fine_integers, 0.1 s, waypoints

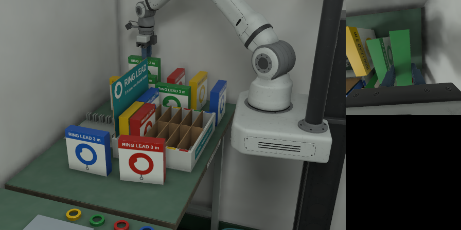R 600 -357 190, 0 0 -100, -13 -99 0, 35. Base. Camera 98 1380 772, 19 -88 -43, -98 -22 1
60043,-35748,19007,31341,-2111,-29,3527,0,0,0

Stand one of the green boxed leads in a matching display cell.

57824,-34165,30367,31315,675,-2,3118,-24,0,0
